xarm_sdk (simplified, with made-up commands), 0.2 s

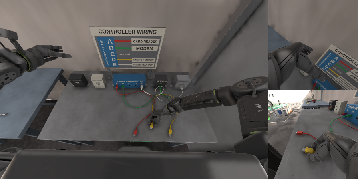R 304 -117 20, -61 24 -76, 43 90 -6, 14, tips 13 21 104, 13 58 105, 5 36 63, -8 33 55, -18 33 50. L 467 294 432, 62 -64 -45, -67 -73 11, 81, tips 13 10 103, 18 -89 104, 3 -89 105, -11 -90 102, -24 -88 86. Base. Camera 125 2 664, 57 1 -82, 2 -100 0
right.set_servo_cartesian([304.4, -116.9, 19.9, -175.7, -40.6, 151.7])
right.set_gripper_position(149)
right.move_thumb(12.6, 20.5, 104.4)
right.move_index(12.5, 58.1, 105.3)
right.move_middle(5.4, 36.4, 62.7)
right.move_ring(-8.4, 33.4, 55.1)
right.move_little(-18.0, 32.8, 50.5)
left.set_servo_cartesian([467.5, 293.5, 431.5, 166.0, -62.6, -30.1])
left.set_gripper_position(850)
left.move_thumb(12.7, 10.3, 103.3)
left.move_index(17.8, -89.0, 104.3)
left.move_middle(3.3, -89.5, 105.3)
left.move_ring(-10.6, -90.1, 102.1)
left.move_little(-23.6, -87.9, 85.7)
base.move(0.0, 0.0, 0.0)

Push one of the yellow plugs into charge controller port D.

right.set_servo_cartesian([301.5, -115.5, 14.4, -175.6, -40.7, 151.1])
right.set_gripper_position(153)
right.move_thumb(12.3, 19.8, 104.5)
right.move_index(12.4, 58.4, 105.2)
right.move_middle(5.4, 37.2, 62.2)
right.move_ring(-8.4, 33.3, 55.0)
right.move_little(-17.6, 32.9, 50.8)
left.set_servo_cartesian([467.6, 293.6, 431.6, 166.1, -62.6, -30.2])
